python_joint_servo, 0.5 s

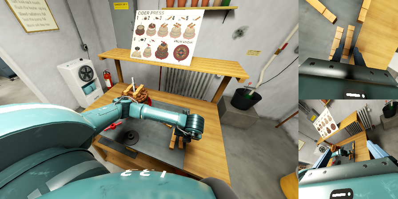R joints 9 67 79 141 120 -95 -130, 236 -302 524, 82 46 -33, 32 -86 -39, 110. L joints 58 19 -81 103 -139 96 95, 439 37 83, 32 9 -94, 28 -96 1, 33. Torso joints 445. Base. Head 32 40. Camera 101 45 582, 65 40 -65, 53 -85 0
right.servo_j([0.156, 1.165, 1.386, 2.463, 2.099, -1.661, -2.274])
right.gripper.move(0.110)
left.servo_j([1.020, 0.336, -1.418, 1.805, -2.424, 1.675, 1.659])
left.gripper.move(0.033)
torso.move(0.445)
base.move(0.000, 0.000, 0.000)
head.move(0.553, 0.705)

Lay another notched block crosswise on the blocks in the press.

left.servo_j([0.965, 0.323, -1.467, 1.724, -2.487, 1.591, 1.652])
